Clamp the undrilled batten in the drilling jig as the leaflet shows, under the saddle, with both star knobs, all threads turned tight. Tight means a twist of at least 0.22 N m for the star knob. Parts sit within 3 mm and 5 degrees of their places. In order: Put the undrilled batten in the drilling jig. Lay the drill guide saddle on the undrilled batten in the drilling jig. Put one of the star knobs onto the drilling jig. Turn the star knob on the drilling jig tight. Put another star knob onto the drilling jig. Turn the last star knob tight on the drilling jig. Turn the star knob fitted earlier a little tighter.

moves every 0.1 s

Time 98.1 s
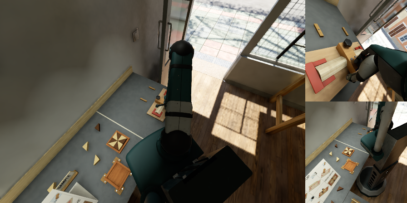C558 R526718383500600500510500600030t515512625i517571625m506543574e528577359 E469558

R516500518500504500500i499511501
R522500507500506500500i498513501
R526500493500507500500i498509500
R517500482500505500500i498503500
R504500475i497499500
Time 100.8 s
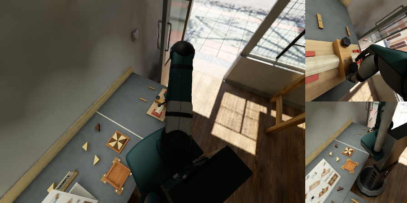C558 R529718389513599501493500600036t515512625i515581626m506543574e528577359 E469558

R490501489500518515500
R496501490
R506500497500503501500
R515500503500504500500
R519500500500505500500
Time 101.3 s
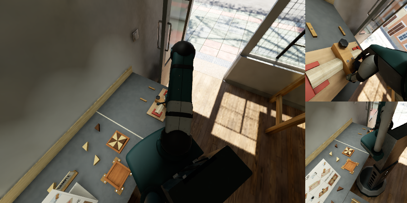C558 R529719387500600500513500599036t515512625i516582626m506543574e530578359 E469558

R518500492500505500500
R513500484500504500500
R508500479500503500500
R509501483499503500500i500494500
R510501492499502500500i500491500
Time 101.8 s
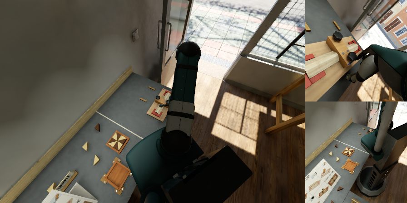C558 R535719380499600500520500598038t515512625i515585625m506543574e535578358 E469558

R505500510i501492500
R498500524500498500500i500499500
R488500525500495500500i500502500
R481499519500492498500
R484498511500484492500
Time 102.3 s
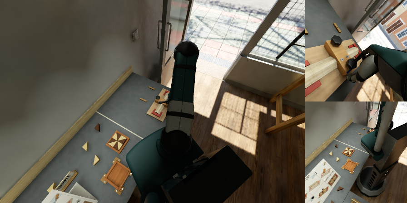C558 R532719389501600500514500599035t515512625i515581626m506543574e532578359 E469558

R491498504500477486500
R496499501500481487500
R498500500500488492500
R499500500500494496500
hold
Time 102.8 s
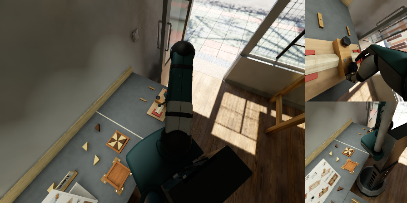C558 R531718390519598502487501599035t515512625i515581625m506543574e529578359 E469558

hold
hold
hold
R495501496500514511500
R491501493500525519500
R492501491500519515500
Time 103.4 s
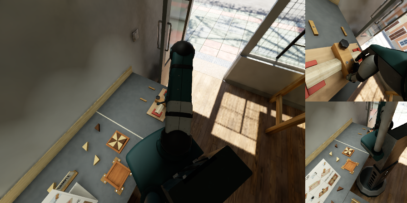C558 R528719388502600500508500600035t515512625i515581625m506543574e528578359 E469558

R498500491
R511500493500504501500
R523500496500506500500
R522501500500506500500
R513501504
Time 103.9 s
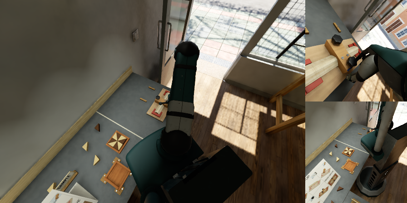C558 R534719387499600500518500598036t515512625i515582626m506543574e533578359 E469558

R498500509500499500500
R487499511500494498500
R488499508500485492500
R493498504500478485500
R497499501500480487500
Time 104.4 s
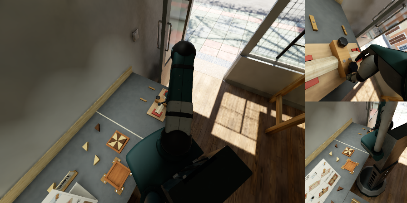C558 R531718390514599501494500600035t515512625i515581626m506543574e529578359 E469558

R498500500500488492500
R498500500500494496500
hold
hold
hold
hold
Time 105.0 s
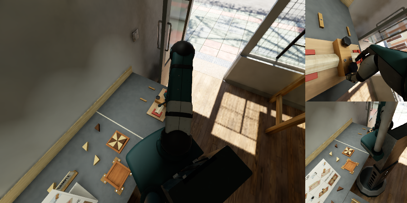C558 R531718390519598502486500599035t515512625i515581626m506543574e528578359 E469558

R501500500500507505500t500505500i500495500
R502500500499513509500
R502499501499510507500i500495500
R501500500500504503500t500504500i500495500
R500500500t500504500i500494500
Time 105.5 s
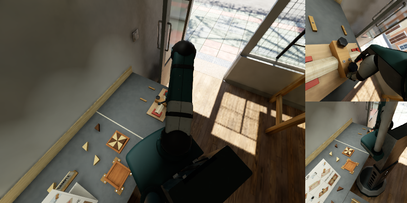C558 R531718390510600500499500600026t516518625i515574626m506543574e529577359 E469558

Rt500504500i500495500
Rt500505500i500494500
Rt500505500i500494500
Rt500505500i500494500
R500500500500501501500t500501500i500498500
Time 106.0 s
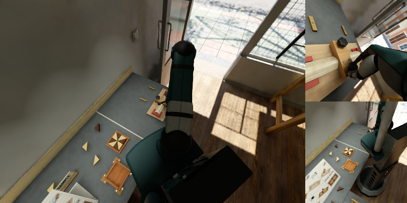C558 R531718390510600500499500600018t515522625i515568626m506543574e529577359 E469558

R501500500500508505500t500511497i501489497m500500499
R502500500501515510500t501522494i503479493m500500497
R503500500502519513500t503530490i504472489
R504500499503520513500t505529490m500500497
R504500498503520513500t506530490i505472489m500500497
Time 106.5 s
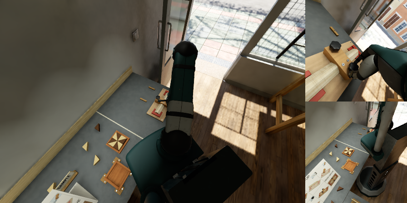C558 R531718390490599503528500596016t513524624i515566625m506544571e531578359 E469558

R504500498504519513500m500500497
R503500498506519513500m500500497
R502500498507519513500
R502501498508518513500t508529491i500471488m500500497
R502501498510517513500
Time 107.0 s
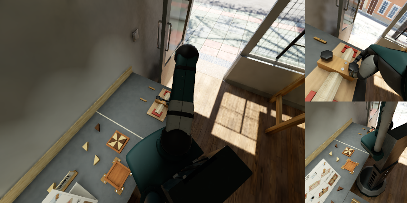C558 R532718390471593522559500581016t513524624i514566625m506544566e534582360 E469558

R502501497511516513500t510529490i502471488m500500497
R502502496512516513500
R502502496513515513500
R501502497513513512500t509529490i504472489m500501499
R501502498511510509500
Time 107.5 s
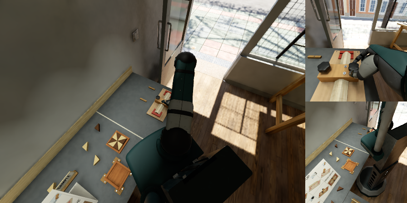C558 R531719389460577549578500563015t513526624i519567626m506544564e536593364 E469558

R501501499507506506500
R501500500t510527491i501470487m500501499
R501499501502501501500
hold
Rt511529490i505472489
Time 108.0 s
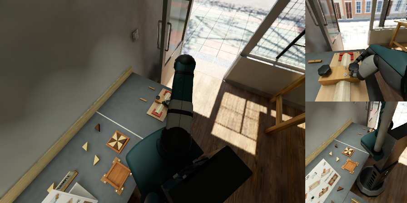C558 R532718389459573554580500560016t513525624i515567626m507545562e536597364 E469558

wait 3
Rt509522494i504478493
Rt503508498i501492498
Rt500499500i500501500
Rt500497500i499503500
Rt500495500i499504500
Rt502492500i500509499m500499505
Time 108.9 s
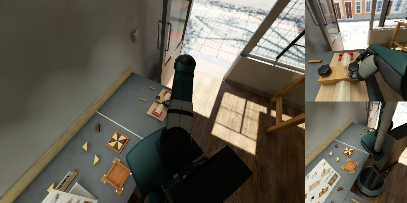C558 R532718389459573554580500560023t513521624i515571626m506545563e536597364 E469558

Rt501494500i500507499m500498507
Rt501497500i500504500m500498507
Rt501500500m500500506
Rt501501500i500499500m500500505
R500500500498498498500
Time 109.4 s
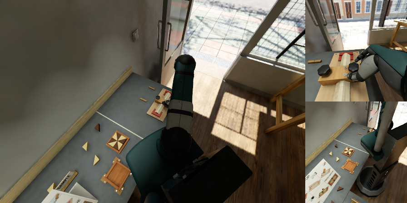C558 R532719389459574554580500560028t515517624i515576625m506543573e536597364 E469558

R499499503490491491500
R499497505482482483500
R498496505480476479500
R497497504482473478500
R497498504485471478500
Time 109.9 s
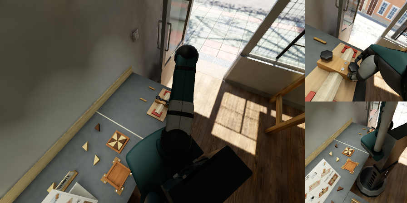C558 R531719390475595516552499586028t515517624i515576625m506543574e534583361 E469558

R496498504488469478500
R496498503491469478500
R495499501494468478500
R495500501498468478500
R495500500500470479500
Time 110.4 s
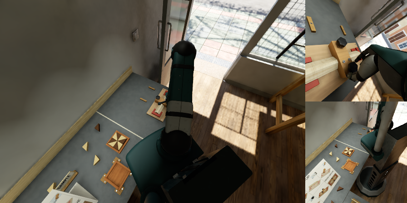C558 R531718390513599501496499600028t515517624i515576625m506543574e530578359 E469558

R496500499501477484500
R498500499501486490500
hold
R499500500500499499500
hold
hold
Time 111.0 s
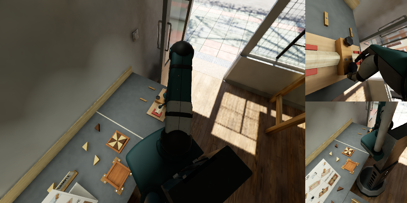C558 R531718390525597505478500597028t515517624i515576625m506543574e528578359 E469558

R500500500t500505500i500495500
hold
Ri500495500
Rt500503500i500495500
Rt500503500i500495500
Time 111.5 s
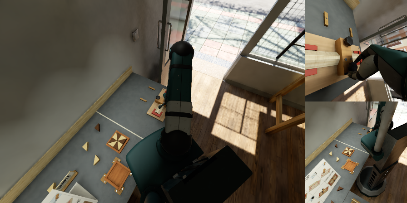C558 R531718390524597505478500598020t515522624i515569625m507543574e528578359 E469558

Rt500500501i500495500
Ri500499500
Rt501510498i502490498m500500499
Rt502522494i503480494m500500497
Rt502529490i504473489
Rt503527491m500500497
Rt503528490i505472489m500500497
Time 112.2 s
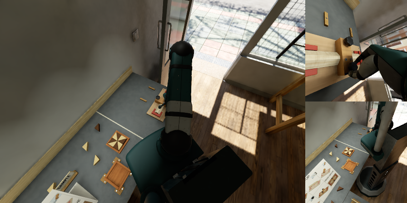C558 R530718390524597505478500598016t514524624i515566625m507543570e528578359 E469558

Rm500500497
Rt504529491m500500497
hold
Rm500500497
R501500500500501501500
R502499501499509506500m500500497
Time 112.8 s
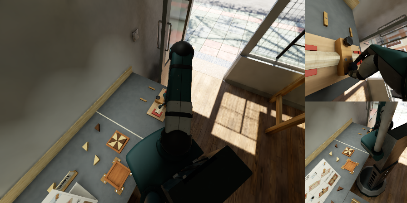C558 R531718390523597505480500598016t514524624i515566625m507543565e528578360 E469558

R503499501498517512500
R503499501499521515500
R504499500500523516500m500501499
R505499499501523516500t509530490
R505500499503523515500
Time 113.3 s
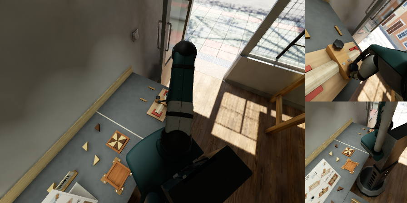C558 R531718390496600501519500598016t508524624i516566625m507544563e530578359 E469558

R505500498504522515500t513530491m500501500
R505500498505522515500
R505501497506522515500t515529491i503473490
R505501496508522515500
R505501496510521515500
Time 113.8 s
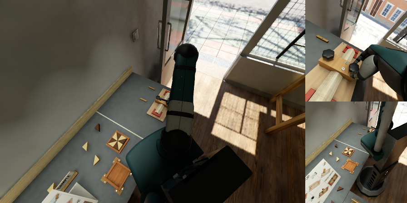C558 R531718390473594519555499584016t508524624i515566625m507545563e533581360 E469558

R504502495511520515500t516529490
R504503495513519515500
R504503495513518515500
R503503497510513511500t518528491
R503502498507508507500
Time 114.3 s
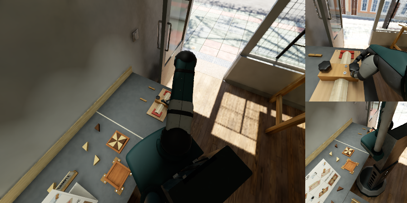C558 R531718390461580545576500565015t508526623i517568626m507545563e535591363 E469558

hold
hold
Rt519527491i503470488
hold
Rt520527491
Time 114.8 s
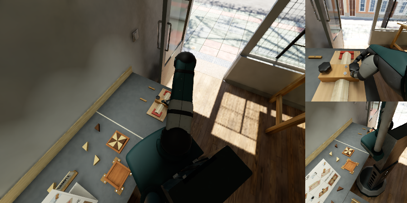C558 R531718389460579547577500564016t509526623i517568626m507545563e535593364 E469558

hold
Rt515521494i502477492
Rt506507499i500492498
Rt500499500i500501500
Rt500497500i500503500
R502499501500500499500t500495500i500504500
R496489505497494495500t504489501i499509499m500499505
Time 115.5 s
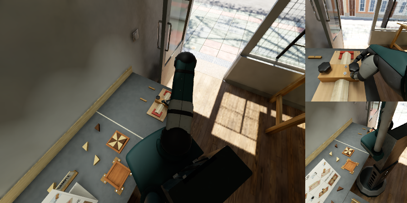C558 R531718389460579547577500564021t508523623i517572626m507545563e536593363 E469558

R488479509494487490500t507489501i499507499m500499506
R479482514491480485500t506495501i499503499m500500506
R473492517489474482500t503500500m499500506
R469497520489471480500t501502500i499499500m499499505
R469498520489470481500t501502500
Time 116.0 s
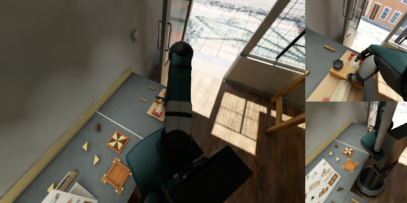C558 R521713396472594520546495589031t514515624i516578625m506544572e526578359 E469558

R469499519490470481500m500500502
R471501517491471483500
R480509511494481489500
R491516504498492496500
R497514501
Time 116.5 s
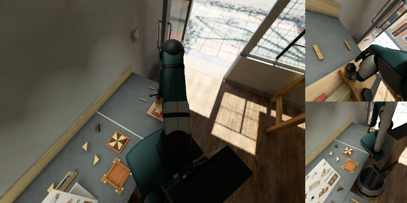C558 R511716402492600500507500600029t515516624i515578626m506544574e517577359 E469558

R499507500
hold
hold
R500501500
hold
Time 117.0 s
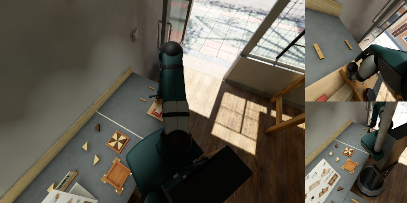C558 R510718402492600501507500600029t515516624i515578626m506544574e517579360 E469558

R500500500t500505500i500495500
hold
Ri500494500
Rt500504500i500494500
Ri500494500
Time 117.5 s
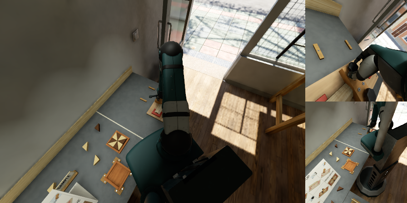C558 R510718402492600501507500600022t515521624i515571626m506544574e517579360 E469558

Rt500499500i500494500
Ri500494500
Rt500501500i500498500
R500500500500501501500t501512498i502489497m500500498
R501500499501508506500t502523494i503479492m500500497
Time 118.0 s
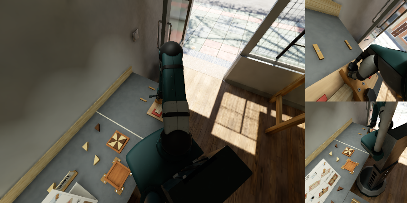C558 R510718402490600501509500600018t515522624i516566626m506544573e517579360 E469558

R502500499502515511500t503529491i504473488m500500497
R503500498503519514500m500500497
R504500498504519514500t506529491i505473489m500500497
R504501497505519515500m500500497
R505501497506519515500t510528491m500500497
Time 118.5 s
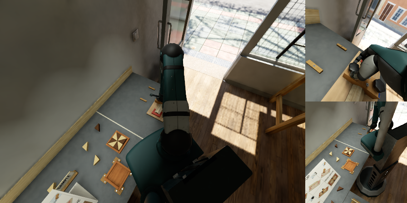C558 R510718402467593515541500591015t509525623i517566626m506544568e518582361 E469558

R505502497508518515500
R504502497510517515500t512526492m500500497
R504502497511516515500
R504503497512514515500t512526492m500500497
R503502498510510511500
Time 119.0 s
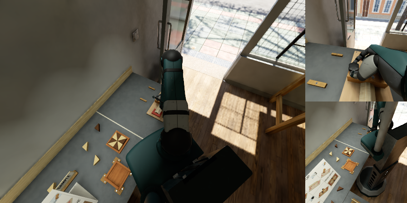C558 R511718401451577541564500577015t511525623i517567626m506544564e520591364 E469558

R502502499506506507500
R502501500503503504500t512526492m500501499
hold
hold
Rt510520495i502478492
Rt503507499i500492498
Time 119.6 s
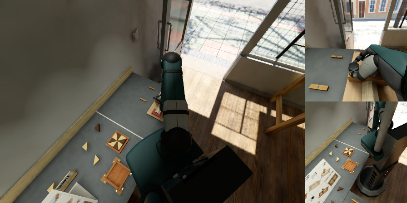C558 R511719401449574545567500574016t511525623i517567626m506545563e520594365 E469558

Rt500499500i500501500
Rt500497500i500503500
Rt500495500i500504500
Rt503492500i500509499m500499505
Rt504492501i499507500m500500506
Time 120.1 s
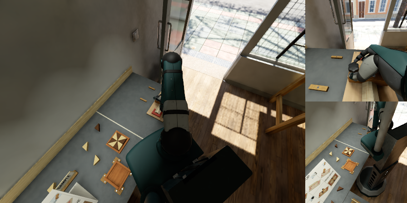C558 R511719401450573545567500574027t512518623i517575626m506544566e520595365 E469558

R501500500500500500500t504497501i499504500m500500506
Rt502501501i499500500m500500506
Rm500499505
R500500500499498498500i499499500
R498499503492490488500
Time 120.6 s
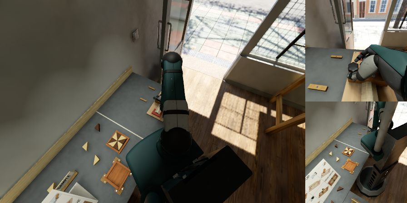C558 R511719401451576543565499576028t515517625i515576626m506544573e520594365 E469558

R497497505484480478500m500500501
R497495505483474473500
R496496503486470473500
R495498503490468474500
R495498503493467475500
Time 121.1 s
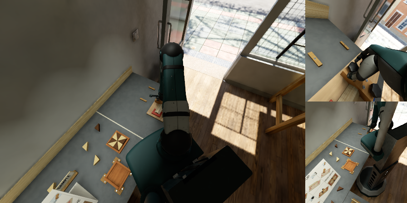C558 R511718402479598507525499597028t515517625i515576626m506543574e518581361 E469558

R495499501497466475500
R495499500500465475500
R495500499504465475500
R495501498506467477500
R496501498506476483500
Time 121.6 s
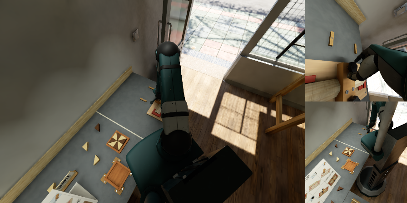C558 R510718402525596511458500591028t515517625i515576626m506543574e514579360 E469558

R498500498504487490500
R499500499502495496500
hold
R500501500500500500500
R500500500
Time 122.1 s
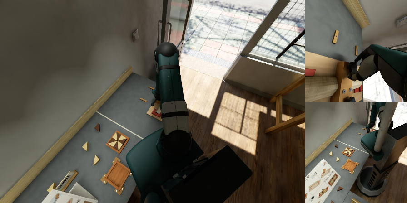C558 R510718402529594516451500587028t515517625i515576626m506543574e513580360 E469558

Rt500505500i500494500
hold
Rt500505500i500493500
Rt500505500i500493500
Rt500500499i500493500
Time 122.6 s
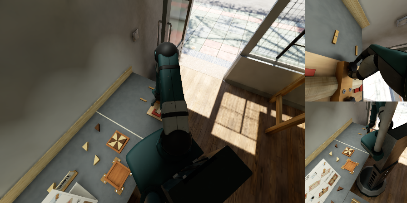C558 R510718402529594516451500587019t515522625i515568626m506543574e513580360 E469558

Rt500501499i500497499
Rt501512498i501488497m500500499
Rt502523494i503479493m500500497
R501500500499501501500t503531490i505472489
R501500501497508506500m500500497
R502499501495516512500i502472488m500500497
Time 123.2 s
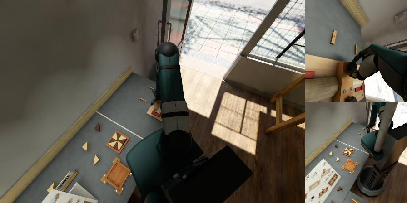C558 R510718402524596512459500591015t515524624i524565626m506544571e513579360 E469558

R502499501494520515500m500500497
R501500501495521515500t505530490m500500497
R501499500496521515500t510530490i487476489m500500497
R501498500498522515500t514530490m500500497
R502498501499522515500t517528490i491473487m500500497
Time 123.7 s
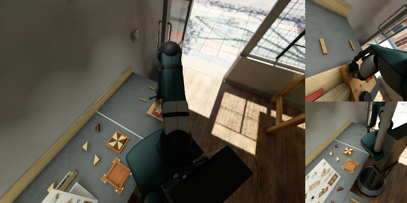C558 R510719402499600500496500600014t507526623i520565626m506544566e516579360 E469558

R505499501500522515500t519528490i498472488m500500497
R506499500502523516500t519529490i502473489m500501498
R507499499503522515500
R506499500503516511500
R504499500502509507500
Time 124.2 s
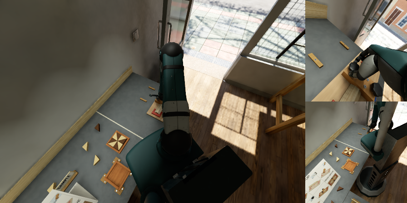C558 R510719402476597506529501596016t513525624i516566626m506545563e518580361 E469558

R503499500502505503500
hold
hold
Rt511523494i502479493
Rt504508499i500493498
Rt500499500i500501500
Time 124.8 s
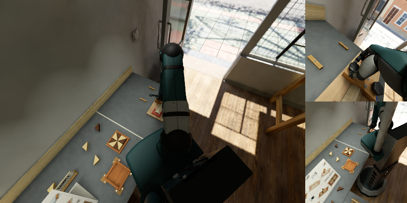C558 R510718402475596508531500595017t512523624i516566626m506545563e518581361 E469558

Rt500497500i500503500
Rt501496500i501505500
Rt502492499i500511499m500499505
Rt503494500i499508500m500500506
Rt502498500m500500506
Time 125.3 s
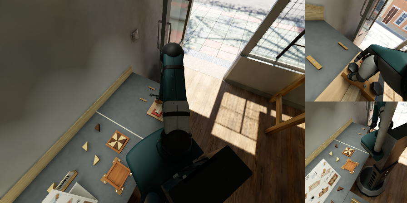C558 R511718402475596509531500595030t514515624i516577626m506544568e518581361 E469558

Ri499500500m500500506
Rm500499505
R500500500499498499500t500501500
R498499501498488491500
R497499501497477483500
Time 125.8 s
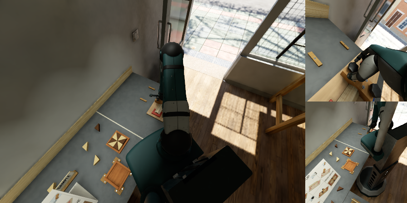C558 R511718402483598504520499598028t515517624i515576626m506543574e518580361 E469558

R496499501498472479500
R495500501499470479500
R495500500501470479500
R496500498504470479500
R496500497507471479500
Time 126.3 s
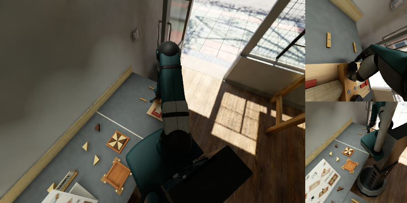C558 R510718402520598508465500594028t515517624i515576626m506543574e515579360 E469558

R496501496509472480500
R496502496512473479500
R497503496514475480500
R498502497512482485500
R499501498508490491500
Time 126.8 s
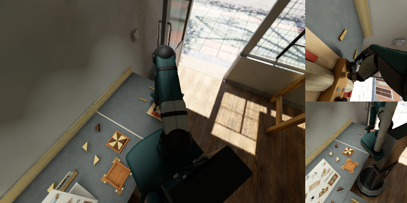C558 R509718402541582540430500572028t515517624i515576626m506543574e511584362 E469558

R500501499504496496500
hold
R500500500
R500500500500500500500
Rt501505500i500495500
hold
Rt500504500i499495500
